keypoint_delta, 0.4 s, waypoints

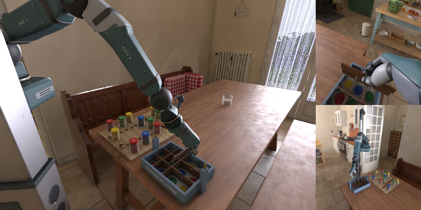R 110 391 504, 10 88 46, 64 29 -71, 0, tips 15 39 124, 24 54 126, 6 54 125. Base. Camera 1303, -1 39 92, 100 2 0

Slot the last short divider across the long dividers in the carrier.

R497574497510498501504496507t502511496i498493497m500494497 B500500500
